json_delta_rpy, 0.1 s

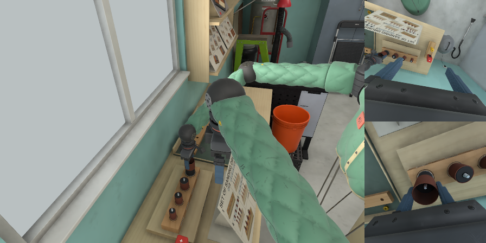R 824 -60 147, -1 0 -100, 12 99 0, 54. L 620 318 583, 0 0 -100, 0 100 0, 110. Base. Camera 581 770 1058, 25 -77 -59, -96 -26 -6

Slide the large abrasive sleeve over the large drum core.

{"right": {"position": {"x": -0.8, "y": 0.3, "z": -2.8}, "rotation": {"roll": -0.2, "pitch": 0.0, "yaw": -2.2}, "grip": 0.45}}
